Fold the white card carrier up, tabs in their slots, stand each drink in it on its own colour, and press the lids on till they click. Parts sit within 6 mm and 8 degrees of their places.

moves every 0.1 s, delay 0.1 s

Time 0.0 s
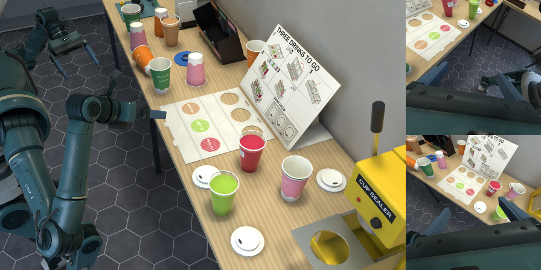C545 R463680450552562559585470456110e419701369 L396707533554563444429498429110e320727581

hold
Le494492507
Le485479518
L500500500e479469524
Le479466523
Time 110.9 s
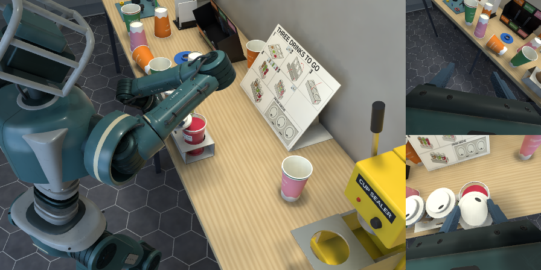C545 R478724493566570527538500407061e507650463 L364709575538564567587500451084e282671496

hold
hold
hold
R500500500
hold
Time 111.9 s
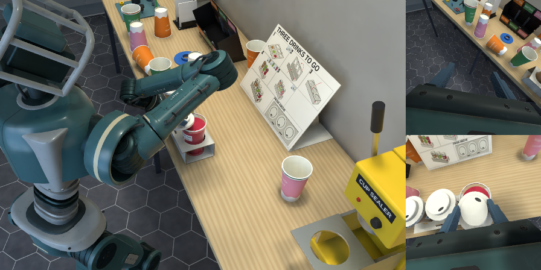C545 R487725496565571527538500407061e513651457 L364709575538564567587500451084e282671496

R525508508
R514512504
R505510501
R502504500500500500513
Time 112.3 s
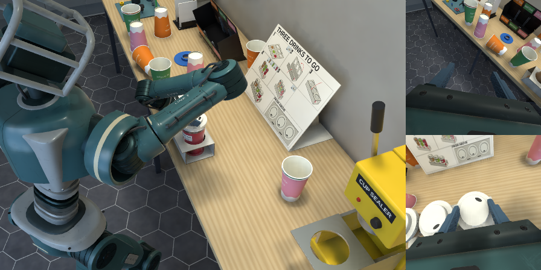C545 R494728498565571527538500407065e516653453 L364709575538564567587500451084e282671496

hold
hold
hold
hold
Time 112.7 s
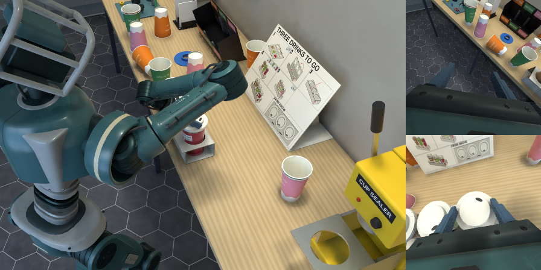C545 R494729498565571527538500407076e517654453 L364710575538564567587500451084e282671496

R500504500e498499502
R500508500
R500510500
R500512500
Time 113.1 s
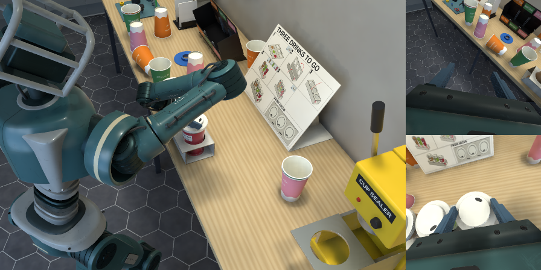C545 R494730498566570527538500407076e516654454 L364709575538564567587500451084e282671496

R500512500
hold
hold
hold
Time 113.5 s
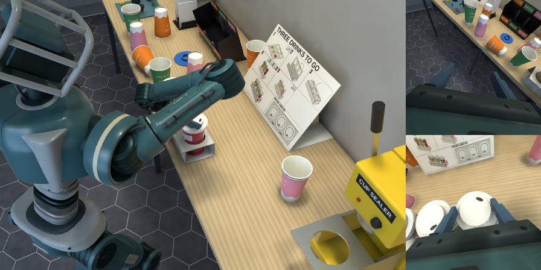C545 R494730499567569527538500407076e515654455 L364710575538564567587500451084e282671496

R501500499499500503503
R499487498499500503508
R492472497
R480463492501500501506e491477497
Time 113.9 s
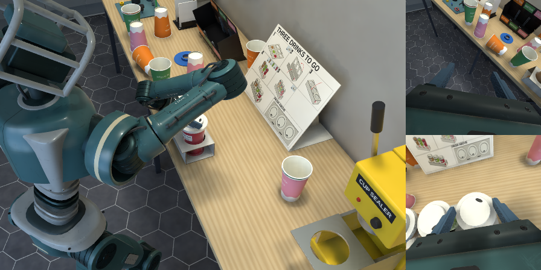C545 R493725498565571527538500407084e516651452 L364710575537564567587500451084e282671496

R471462488
R467463487500500500507
R465463487e472462505
R465464486500500500503e463450499
